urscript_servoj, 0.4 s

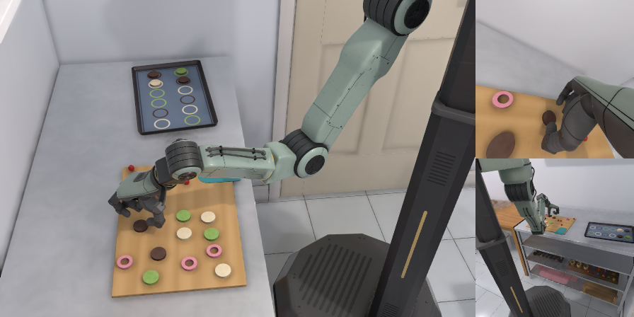R joints -58 27 91 -30 -91 45, 494 484 835, 3 0 -100, 100 9 3, 28, tips 22 23 129, 22 89 130, 8 53 90, -14 49 79. Torso joints 571. Base. Camera -112 1126 1796, 35 -66 -67, -89 -46 0
servoj([-1.0057, 0.4642, 1.5803, -0.5184, -1.5934, 0.7843])
rq_move(193)
set_thumb([0.022, 0.023, 0.129])
set_index([0.022, 0.089, 0.130])
set_middle([0.008, 0.053, 0.090])
set_ring([-0.014, 0.049, 0.079])
set_torso([0.571])
set_base([0.000, 0.000, 0.0000])

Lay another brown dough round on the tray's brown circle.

servoj([-1.0034, 0.4500, 1.5603, -0.5156, -1.5618, 0.8001])
set_middle([0.008, 0.053, 0.089])
set_base([0.000, 0.000, -0.0004])
